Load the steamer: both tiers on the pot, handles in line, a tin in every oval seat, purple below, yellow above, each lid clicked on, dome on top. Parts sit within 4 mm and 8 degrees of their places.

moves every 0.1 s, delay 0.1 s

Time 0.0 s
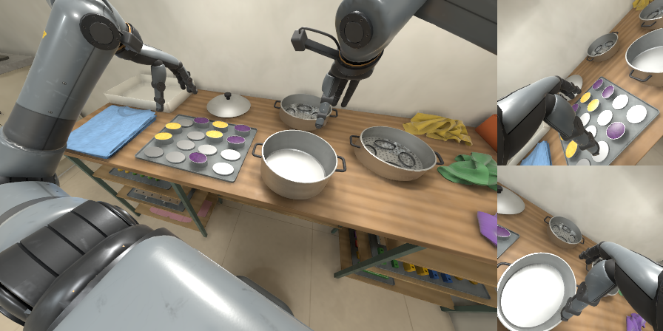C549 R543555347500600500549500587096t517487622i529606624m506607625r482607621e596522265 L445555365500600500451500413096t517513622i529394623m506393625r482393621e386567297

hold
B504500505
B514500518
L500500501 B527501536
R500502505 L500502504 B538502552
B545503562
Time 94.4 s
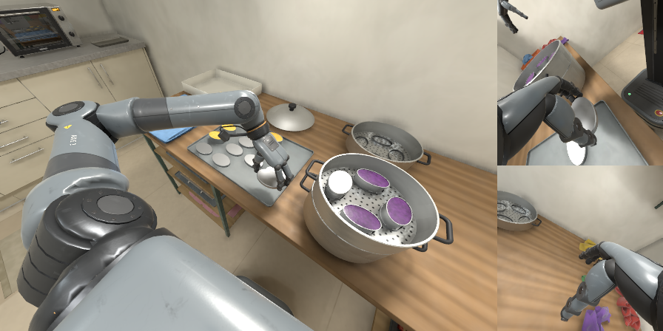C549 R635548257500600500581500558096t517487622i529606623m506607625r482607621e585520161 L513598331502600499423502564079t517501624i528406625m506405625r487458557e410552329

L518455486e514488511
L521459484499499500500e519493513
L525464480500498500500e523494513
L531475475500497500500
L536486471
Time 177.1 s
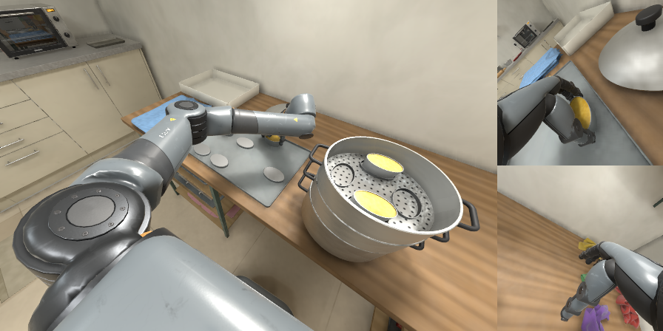C549 R634549257500600500581500558096t517487622i529606623m506607625r482607621e585520160 L522618397499600501573501432071t517497624i528410625m506409625r487460566e458560342

Lt501487500i500507500m500507499r500500497
Lr500500497
hold
Lm500507500r500500497
hold
L500498500r500499497
L500489499e498491501
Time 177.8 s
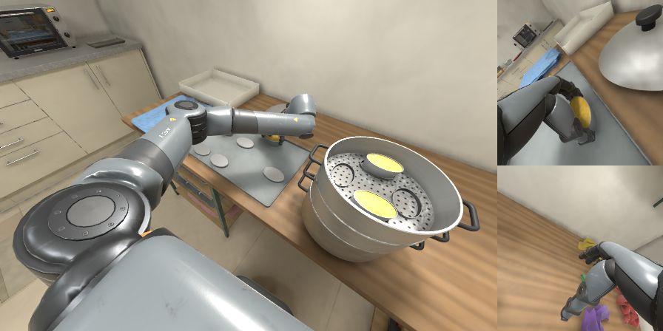C549 R634549257500600500581500558096t517487622i529606623m506607625r482607621e585520160 L522618397499600501573501432069t517496624i527411625m506409625r487460560e458560342

L502478498500501500500
L508468493500504500500r500499498
L515463486500508501500
L521459480500510501500e505481501
L525458477500511500500e507471501
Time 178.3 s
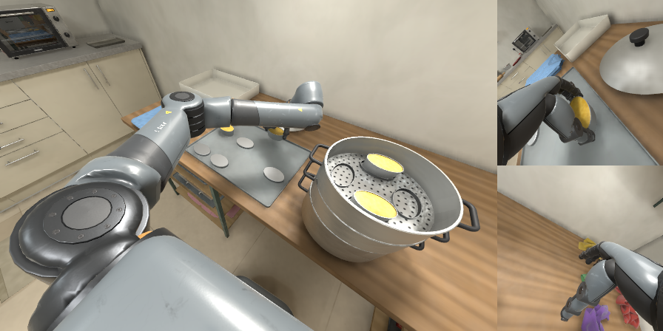C549 R634549257500600500581500558096t517487622i529606623m506607625r482607621e585520160 L527603392499600501567502426069t517496624i527411625m506409625r487458557e458552342

L527460474500513500500e509461499
L527462472499514500500e510458497
L527463470499514500500e510465495
L528463470500514500500e511466493
L527465469500514500500e511471492
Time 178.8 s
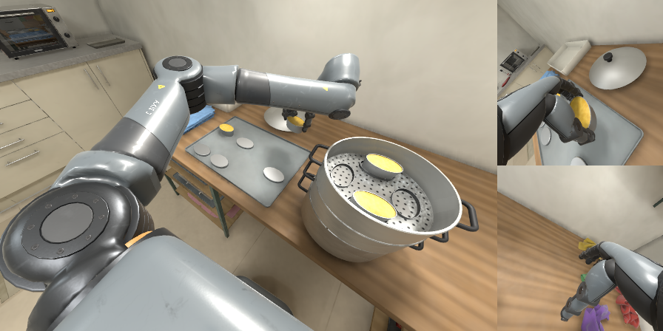C549 R634549257500600499581500558096t517487622i529606623m506607625r482607621e585520160 L542582378499600502547502412069t517496624i527411625m506409625r487458556e464532340

L526464468499515500500e511472491
L525465467499515500500e511473490
L524465467500515500500e511477490
L523470468500514500500e510485492
L521476470500513500500e511489493
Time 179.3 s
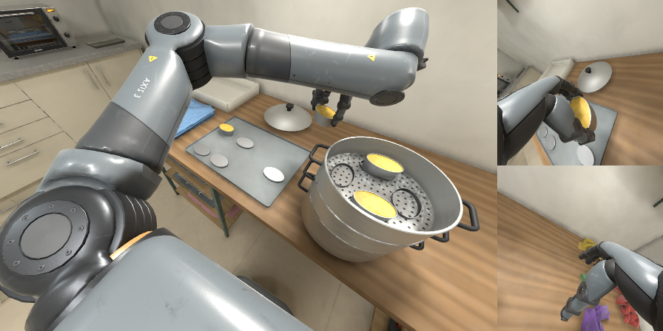C549 R634549257500600500581500558096t517487622i529606623m506607625r482607621e585520160 L555565362499600502523502403069t517496624i527411625m506409625r487458556e468520336

L521485467500514500500e510492494
L521493462499515500500e510495495
L522497457499517500500e512497495
L522499454500518500500e513497494
L521500452500519500500e513498494
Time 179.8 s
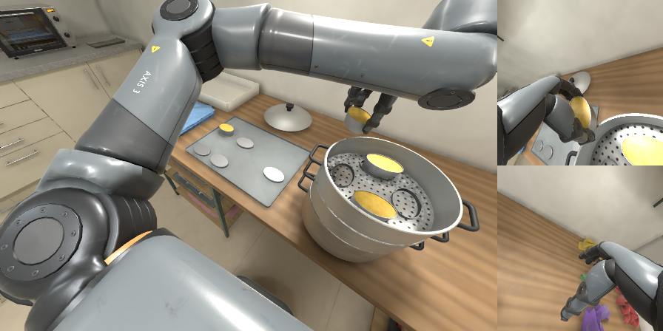C549 R634549257500600500581500558096t517487622i529606623m506607625r482607621e585520160 L566558342500600501495501400069t517496624i527411625m506409625r487458556e475517333

L520501452500519500500e514498494
L519501451500519499500e515498493
L518502451499518500500e515499492
L516502452499518500500
L515501455500517500500
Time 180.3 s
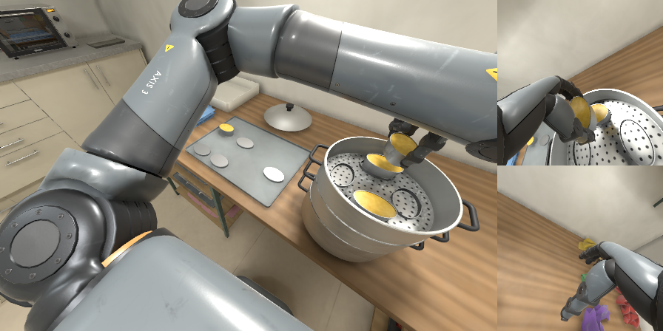C549 R634549257500600500581500558096t517487622i529606623m506607625r482607621e585520160 L578558315500600502460501408069t517496624i527411625m506409625r487458556e483515329

L511501464500513500500
L507501475499509499500
L503500488
L500500497500501500500
hold
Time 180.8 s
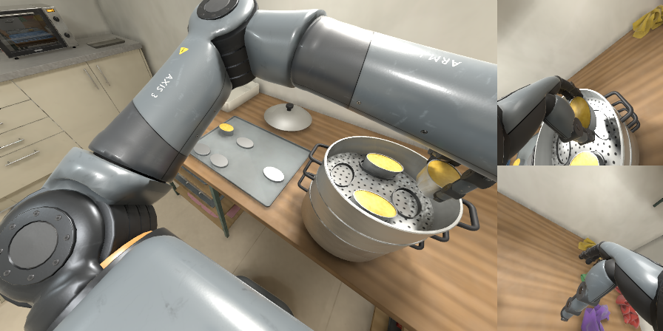C549 R634549257500600500581500558096t517487622i529606623m506607625r482607621e585520161 L583559299501600501442501419069t517496624i527411625m506409625r487458556e489516326

hold
hold
hold
L500508500499500499500
L500517500499499499500
L500525500499499499500
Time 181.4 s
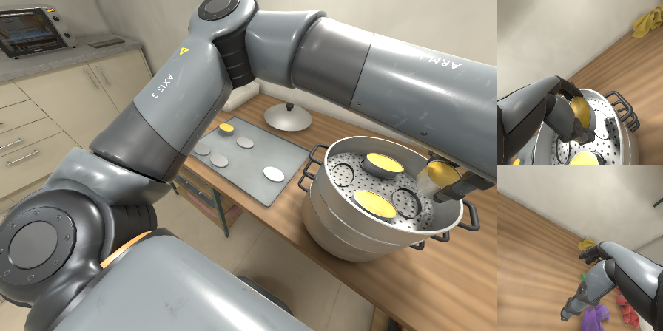C549 R634549257500600500581500558096t517487622i529606623m506607625r482607621e585520161 L583561298501600501442501419069t517496624i527411625m506409625r487458556e489517327

L500528499499499499500e501509504
L500525499
L499519500
L499515500
L499511499t500491500i500504500m500505500r500499500
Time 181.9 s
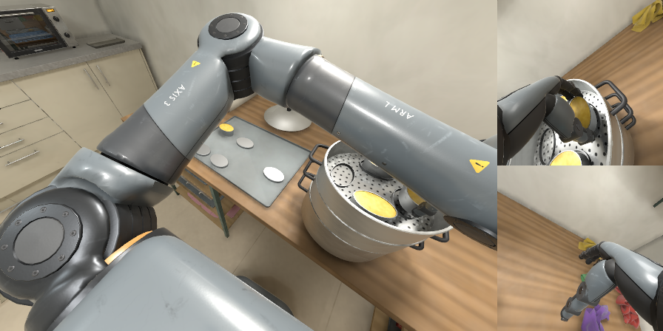C549 R634549257500600500581500558096t517487622i529606623m506607625r482607621e585520160 L583574298502600500443501418069t517496624i527411625m506409625r487458556e490522328

Lt500497500i500501500m500502500
L500501500t500501500i500499500m500499500r500501500
Lt500501500i500499500r500501500
Lt500502500i500498500m500498500
Lt500502500i500497500m500497500
Lt500506500i501494500m500494500r500500502
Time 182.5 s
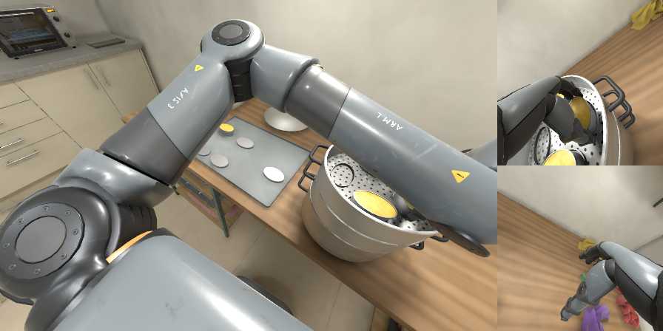C549 R634549257500600500581500558096t517487622i529606623m506607625r482607621e585520160 L583576298502600500443501418073t516498624i528409625m506408625r487458556e491523328

Lt500508500i501492500m500493500r500501505
Lr500501505
Lr500501506
Lr500500506
hold
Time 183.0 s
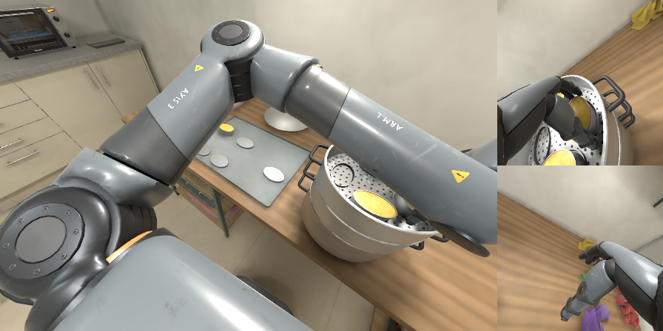C549 R634549257500600500581500558096t517487622i529606623m506607625r482607621e585520160 L583576298502600500443501418090t516507624i528400625m506401625r487460562e490523328

hold
L500490500r500500501
L499479500
L498469501
L496465504500498500500t501499500
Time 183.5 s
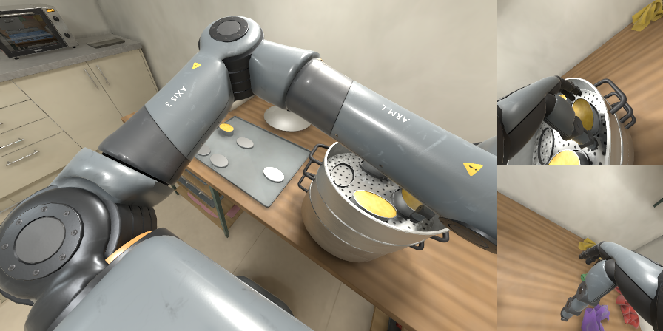C549 R634549257500600500581500558096t517487622i529606623m506607625r482607621e585520160 L583572298502600500443501418090t516507624i528400625m506400625r487460566e490521328

L489472512500495500500i500501500e487486501
L480483520501493500500
L471492529500490500500
L466498536500487500500
L464501538500486501500
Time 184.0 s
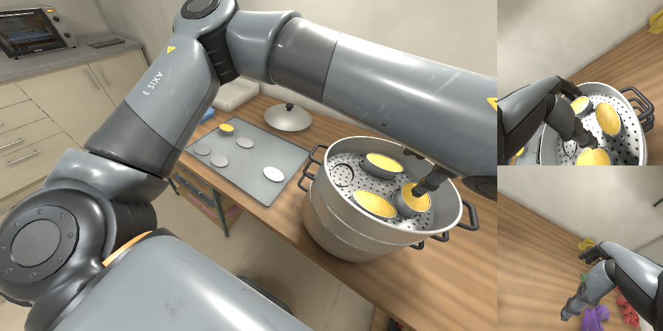C549 R634549257500600500581500558096t517487622i529606623m506607625r482607621e585520161 L573560309503600500454501411088t517506624i528401625m506400625r487460567e477516332

L463501537500486501500e466499510
L463500537500486501500
L464500537500486501500
L464501538500486501500
L464503538500486501500
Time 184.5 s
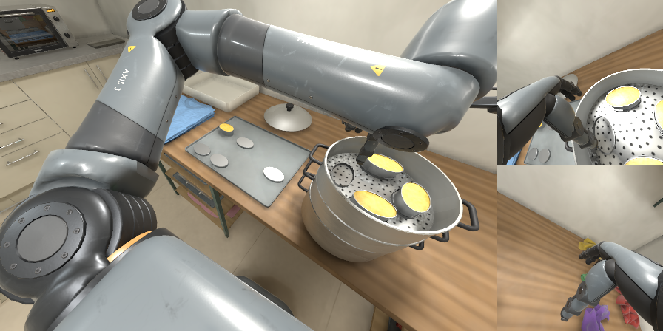C549 R634549257500600500581500558096t517487622i529606623m506607625r482607621e585520161 L555560327502600500477501403088t517506624i528401625m506400625r487460567e462517336

L464506538500486501500e467503502
L464508536501486500500e468503500
L465511536501486500500e469507500
L466515535500487501500e473509499
L466518535500487501500e475509498
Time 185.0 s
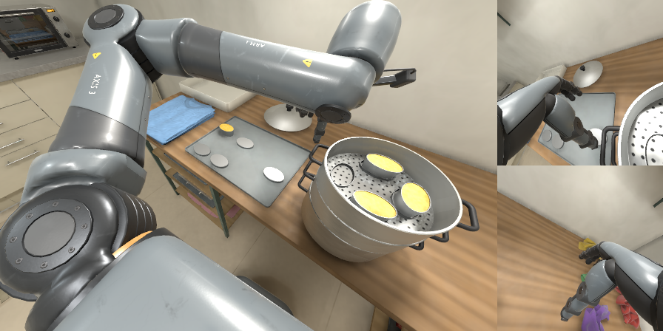C549 R634549257500600500581500558096t517487622i529606623m506607625r482607621e585520160 L535564347502600501503501400088t517506624i528401625m506400625r487460567e444520337

L467520535500487501500e476509498
L467522534500487500500e478511498
L467523533500488500500e479510497
L467523533500488501500e482509497
L468522534500487500500e485509497
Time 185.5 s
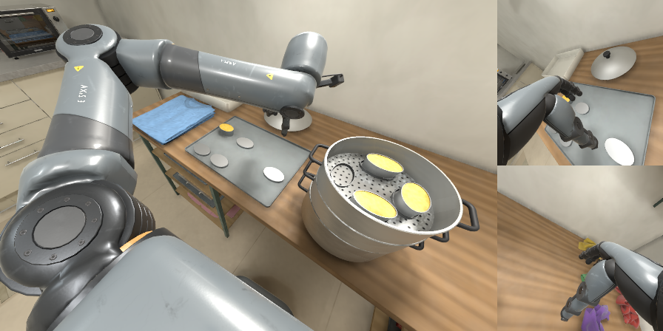C549 R634549257500600500581500558096t517487622i529606623m506607625r482607621e585520160 L517575366501600501527500404088t517506624i528401625m506400625r487460567e431526336

L468523534500487500500e486509497
L468523534501488500500e488508497
L468522533501488500500
L467523533500487500500
L467523534500487501500
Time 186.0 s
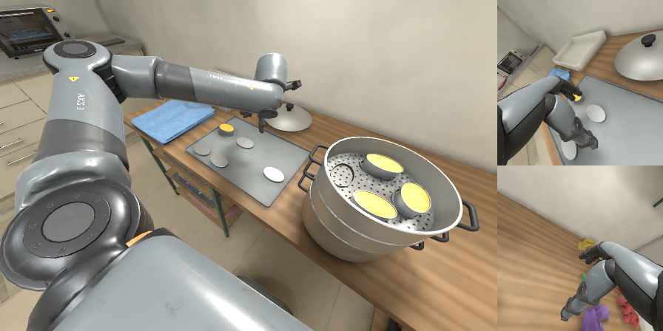C549 R634549257500600500581500558096t517487622i529606623m506607625r482607621e585520160 L499588385500600501549500413088t517506624i528401625m506400625r487460567e424530334

L468523534500488501500
L468522533501488500500
L468522533501488500500e501508502
L469521532500488500500e504507503
L471520530500489500500e506507504
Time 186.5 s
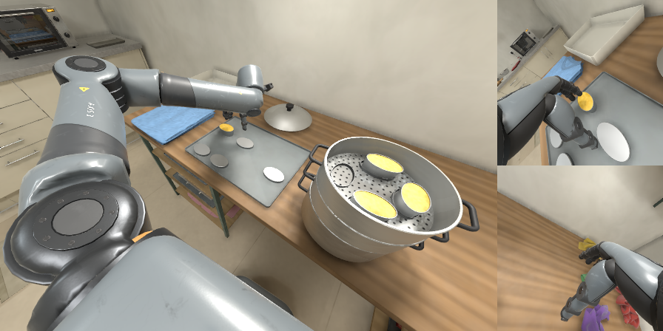C549 R634549257500600500581500558096t517487622i529606623m506607625r482607621e585520160 L481600403499600500568501427088t517506624i528401625m506400625r487460567e422536335

L478516523501491500500e504508503
L485510516501494500500e503506502
L493505507
L498501502
hold
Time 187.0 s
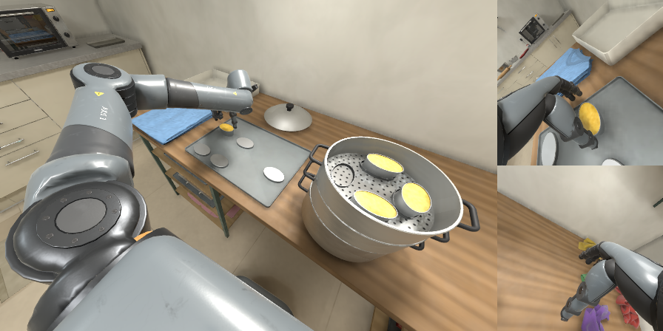C549 R635549257500600500581500558096t517487622i529606623m506607625r482607621e585520160 L470608414499600500578501437088t517506624i528401625m506400625r487460567e425539336

hold
L500506500
L500513500501500500500
L501516500
L500515500
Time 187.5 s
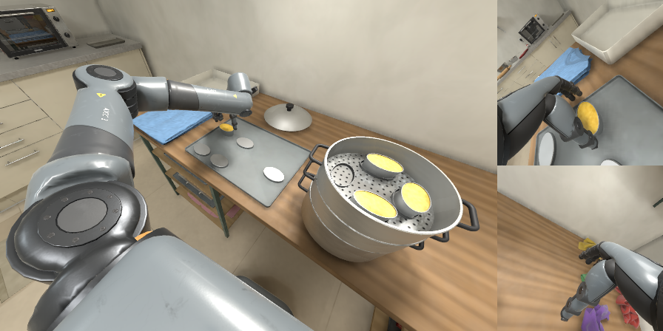C549 R634549257500600500581500558096t517487622i529606623m506607625r482607621e585520160 L470611414499600501577501437088t517506624i528401625m506400625r487460567e425541337

L500515500
L500513500
L500507500
hold
hold
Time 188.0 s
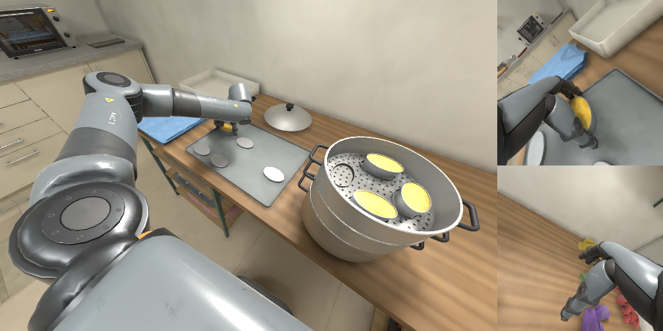C549 R634549257500600500581500558096t517487622i529606623m506607625r482607621e585520160 L470618414499600501577501437088t517506624i528401625m506400625r487460567e426543337

Lt500494500i500505500m500505500
Lt500489500i499511500m500511500
Lt500488500i499511500m500512500
Lt499489500i499511500m500512500
Lt500498500i500498500m500499500
Lt500493501i500500501m500501500r500500498
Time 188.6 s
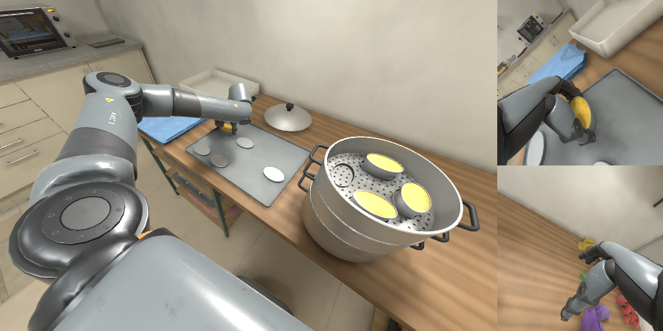C549 R634549257500600500581500558096t517487622i529606623m506607625r482607621e585520160 L470618414499600501577501437070t517497624i527411625m506410625r487460567e426543337

Lt501487501i500502501m500503500r500500497
Lt501488501i500505501
Lt501488500i500507500m500507499r500500497
Lm500508499r500500497
hold
Lr500500497
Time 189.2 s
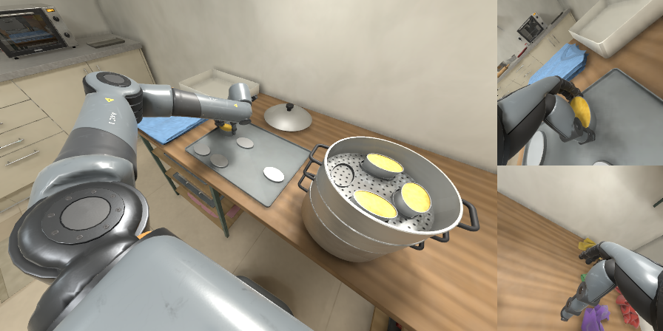C549 R634549257500600500581500558096t517487622i529606623m506607625r482607621e585520160 L470618414499600501577501437069t517495624i527411625m506409625r487459561e426543337

hold
L500495499
L501486499i500505500m500506500r500499497
L505478494500502500500
L512477485500506501500
L520477477500511501500
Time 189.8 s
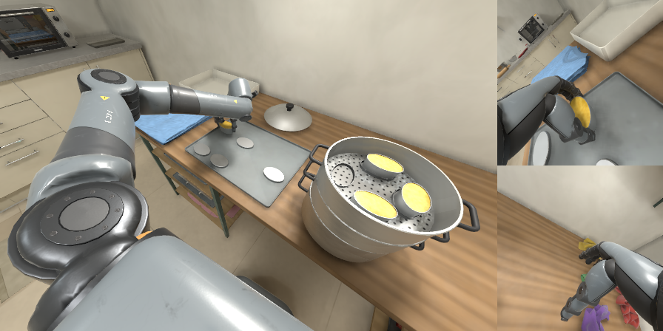C549 R634549257500600499581500558096t517487622i529606623m506607625r482607621e585520160 L472611412499600501576501435069t517495624i527410625m506409625r487459557e424540336

L527475470500514500500r500499499e490485493
L531474465499515500500e491484493
L532474463499516500500e495487495
L532474463499516500500e497489496
L532474464500516500500e498491497
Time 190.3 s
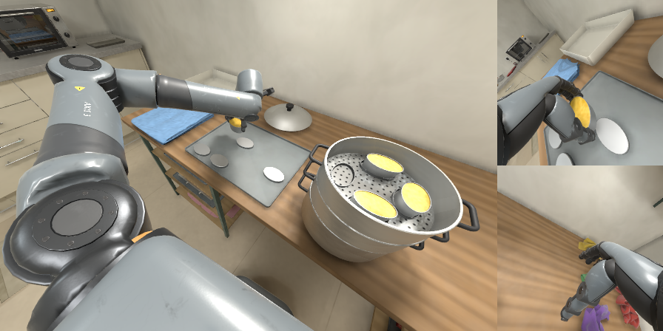C549 R634549257500600500581500558096t517487622i529606623m506607625r482607621e585520160 L485599397499600502558502419069t517495624i527410625m506409625r486458556e420534333

L532474464500517500500e501490498
L532474464499517500500
L532474464499516500500
L532474464499516500500
L532473464499516500500
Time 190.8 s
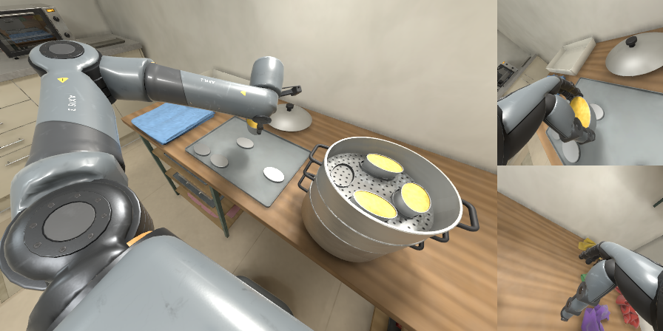C549 R634549257500600500581500558096t517487622i529606623m506607625r482607621e585520160 L505584375500600502528502404069t517495624i527410625m506409625r486458556e422528333

L531474464500516500500e513489502
L531474465500516500500e514487502
L532474465499516500500e517488503
L532474464499516500500e519489503
L532475464500517500500e520489503
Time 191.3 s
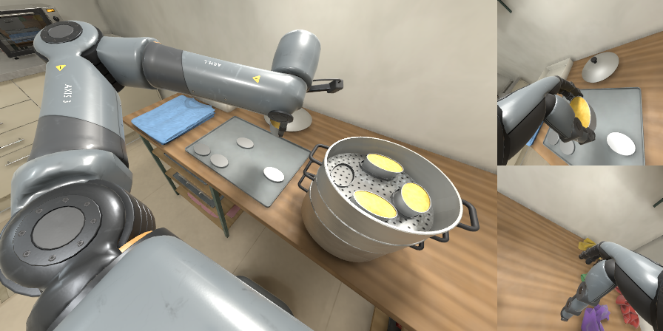C549 R634549257500600500581500558096t517487622i529606623m506607625r482607621e585520160 L522569356500600502497502400069t517495624i527410625m506409625r486458556e430522334

L531476464500516500500e521489503
L531479465500516500500e523489502
L532485464499516500500
L534492462499517500500
L534498461500518500500
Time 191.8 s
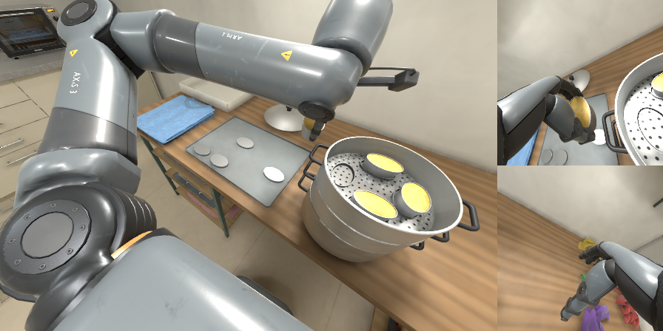C549 R634549257500600500581500558096t517487622i529606623m506607625r482607621e585520160 L538559338500600502470501405069t517495624i527410625m506409625r486458556e441517335

L534501462500518500500
L529501467500515499500e526497500
L521501476500511499500
L512501485499507500500
hold
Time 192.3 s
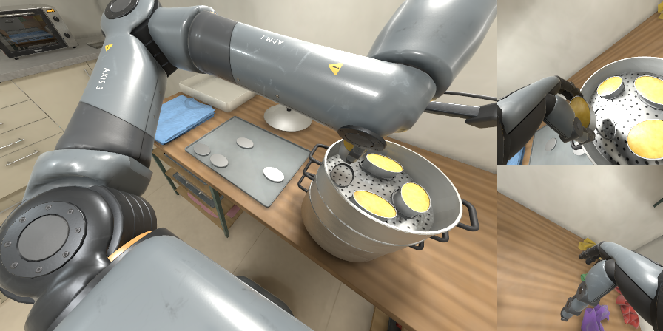C549 R634549257500600500581500558096t517487622i529606623m506607625r482607621e585520161 L554559320500600502444502417069t517495624i527410625m506409625r486458556e456516336

L500500500500500499500
hold
L500499500
L500504499
L500512499500500499500
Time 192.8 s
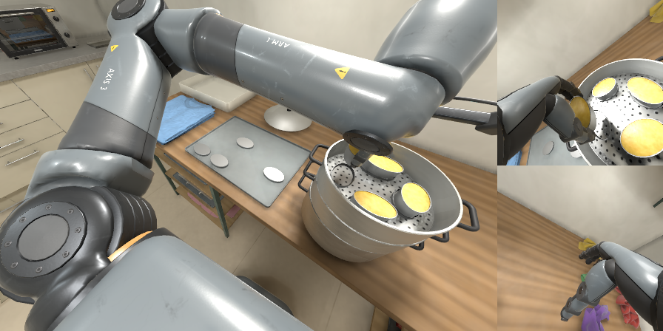C549 R634549257500600500581500558096t517487622i529606623m506607625r482607621e585520160 L556559318501600501442502419069t517495624i527410625m506409625r486458556e457517336

L499520500500500498500
L498526501499499498500
L499527500
L499523499
L500517499e501504501
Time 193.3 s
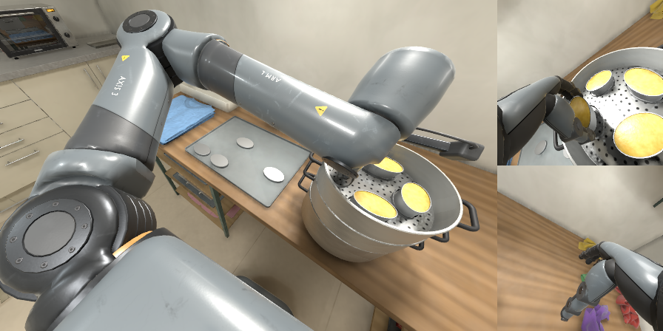C549 R634549257500600500581500558096t517487622i529606623m506607625r482607621e585520160 L556572318503600500443502418069t517495624i527410625m506409625r486458556e457523339

L500512499
L500507500t500494500i500503500m500503500
Lt500499500i500501500m500501500
Lt500501500i500499500m500499500
Lt500501500i500498500m500498500
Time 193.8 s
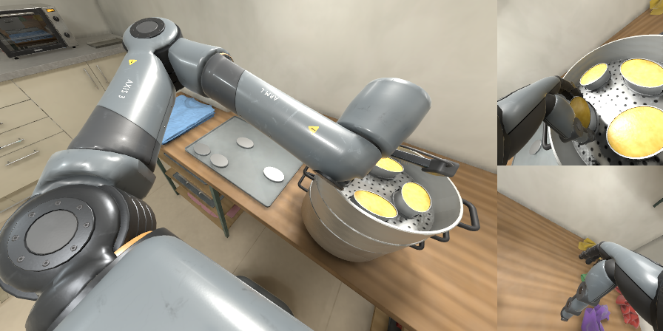C549 R635549257500600500581500558096t517487622i529606623m506607625r482607621e585520160 L556576318503600501443502418070t517496624i527410625m506409625r486458556e457523339

Lt500502500i500497500m500497500
L499500500t500503500i500497500m500497500
Lt500509500i501493500m500493500r500501504
Lr500502506
L500500500i500495500r500503507
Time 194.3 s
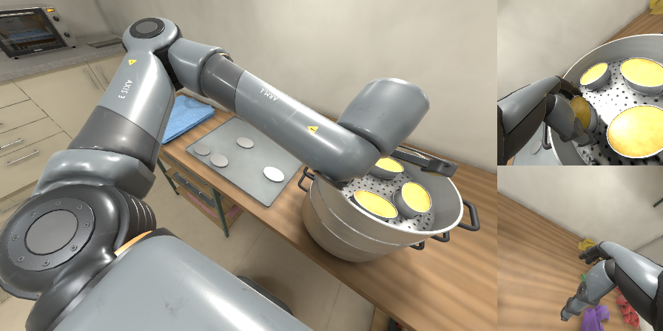C549 R634549257500600500581500558096t517487622i529606623m506607625r482607621e585520160 L555576318503600501443502418084t517503624i528403625m506402625r487458558e457524339

Lr500501506
Lr500500505
hold
hold
L500490500
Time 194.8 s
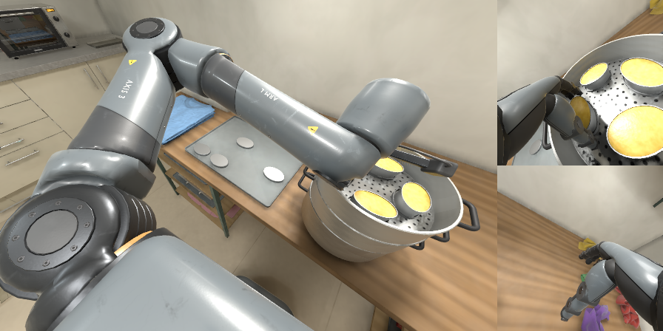C549 R634549257500600500581500558096t517487622i529606623m506607625r482607621e585520160 L555576318503600501443502418090t517506624i528400625m506400625r487460566e457524339

L500479500
L500471500
L499468502500502500500
L499473508500506500500t500495501i500501500m500502500
L499482515500510500500t500499500m500501500
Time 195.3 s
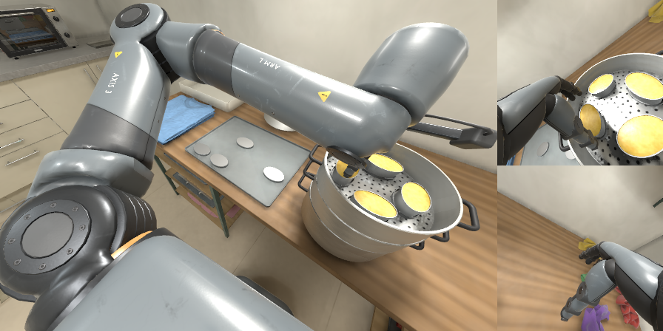C549 R634549257500600500581500558096t517487622i529606623m506607625r482607621e585520161 L555563319503600501441502420090t517506624i528400625m506400625r487460566e455519338

L499491521500514500500t500496501i500501500m500502500
L499497526500516500500t500502500m500500499e479506501
L499500527500517500500m500499500
L499500527500518500500t500502499m500499500
L499501526500518500500
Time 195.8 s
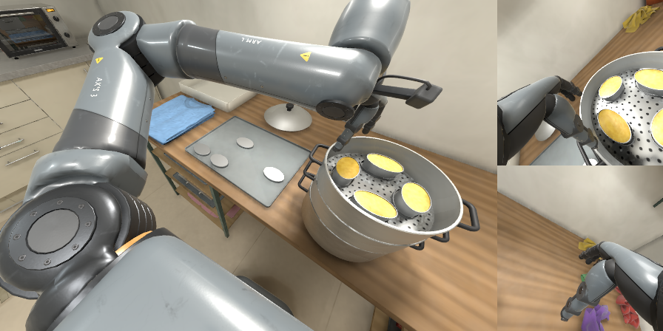C549 R634549257500600500581500558096t517487622i529606623m506607625r482607621e585520160 L555560333503600500418502442088t517505624i528402625m506400624r487460567e444523338

L498502526500518500500
L497504525500518500500
L495507523500518500500
L491514519501518500500
L488520515501518500500
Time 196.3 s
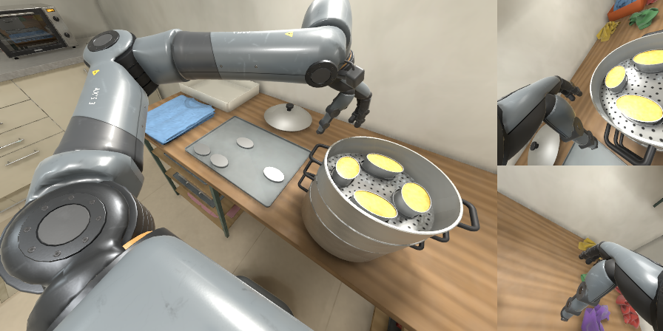C549 R634549257500600500581500558096t517487622i529606623m506607625r482607621e585520160 L552564345502600500404502473088t517506623i528402625m506400625r487460567e438529339

L485525511500518500500
L484528509500517500500e487512499
L483530508500518500500e486510498
L482531507500518500500
L480532505500518500500
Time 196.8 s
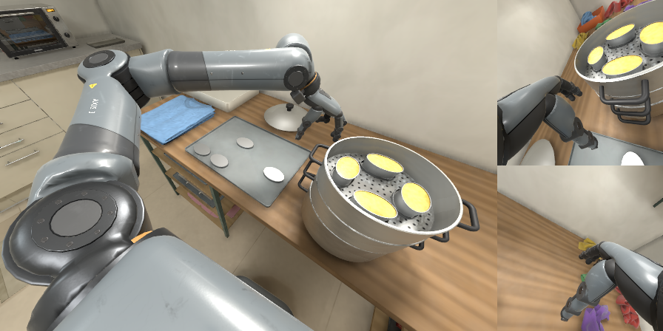C549 R634549257500600500581500558096t517487622i529606623m506607625r482607621e585520160 L543580350502600499400502507088t517506623i528402625m506400625r487460567e430536338

L479532504501518500500
L477532503501518501500
L476531501500518501500
L475531499500518500500
L475531498500518500500
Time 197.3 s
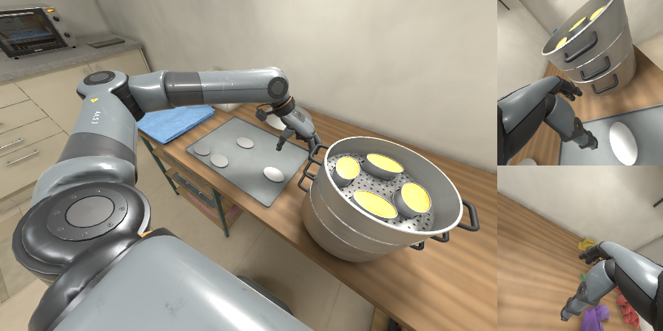C549 R634549257500600500581500558096t517487622i529606623m506607625r482607621e585520160 L532595351502600499407502537088t517506623i528402625m506400625r487460567e426542337

L474531497500517501500
L475529496500516501500
L480522497500513500500e495504498
L487514498500508500500
L493507499500504501500
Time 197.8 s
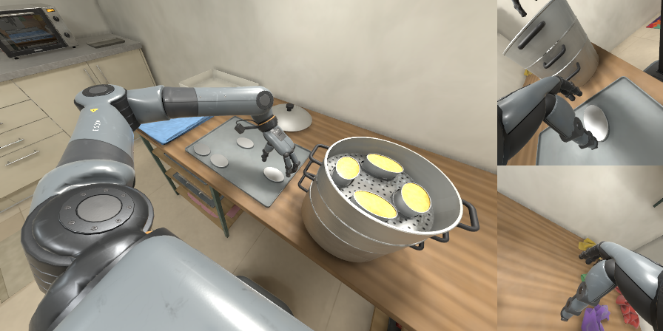C549 R634549257500600500581500558096t517487622i529606623m506607625r482607621e585520160 L520610350502600499421502561088t517506623i528402625m506400625r487460567e421548335

hold
hold
hold
L501507500
L501515500
L501518501501500500500
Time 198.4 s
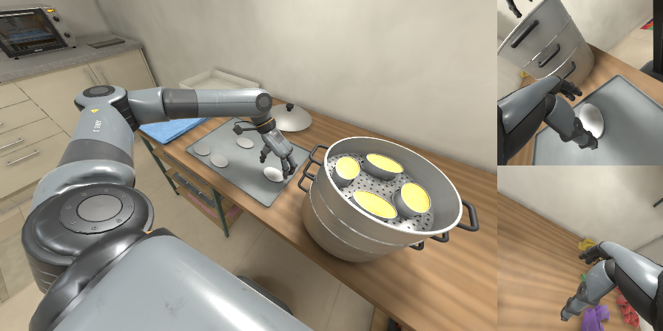C549 R634549257500600500581500558096t517487622i529606623m506607625r482607621e585520160 L519613350501600499422501563088t517506623i528402625m506400625r487460567e421550336

L500517501
L500515500
L500513500
L500508500
hold
